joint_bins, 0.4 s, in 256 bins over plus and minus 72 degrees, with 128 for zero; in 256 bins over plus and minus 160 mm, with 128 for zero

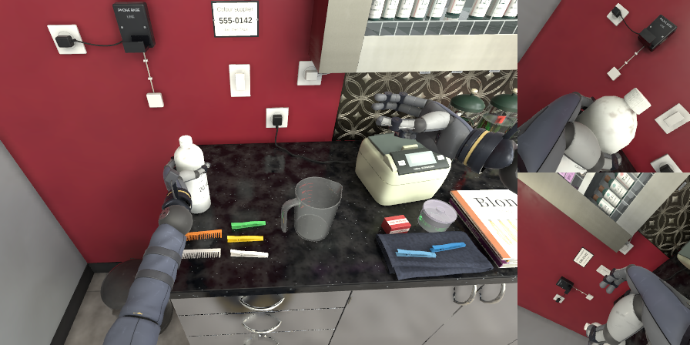R joints 20 50 0 112 -96 37 -109, 576 -245 1335, 30 95 1, 95 -30 -5, 63, tips 15 8 124, 24 86 126, 6 84 125, -10 41 66, -21 39 60. L joints 29 -3 -7 66 -55 -17 142, 776 147 1078, 85 -52 -11, -52 -85 0, 74, tips 15 -7 124, 21 -106 124, 4 -85 125, -13 -88 122, -28 -97 106. Torso joints 857. Camera 135 -4 1578, 76 -4 -65, -5 -100 0

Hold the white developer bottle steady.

128 128 128 128 127 128 129 150 128 129 128 128 127 128 128 128 128 128 128 128 128 129 127 128 128 128 128 128 128 128 133 131 89 117 127 150 132 128 133 126 128 126 128 128 132 130 128
